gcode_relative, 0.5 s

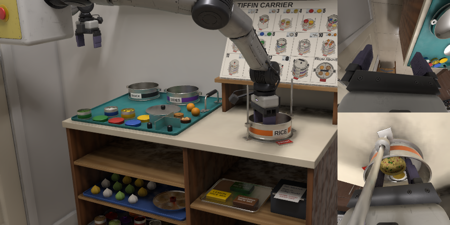R 438 -603 40, 0 0 -100, 63 78 0, 53. L 559 300 238, 0 0 -100, 0 -100 0, 94. Base. Camera -860 -1215 532, 76 58 -29, 60 -80 -5

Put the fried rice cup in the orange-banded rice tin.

T1 G91 G1 X0.0 Y0.0 Z-0.3 A0.0 B0.0 C0.0 S68.1
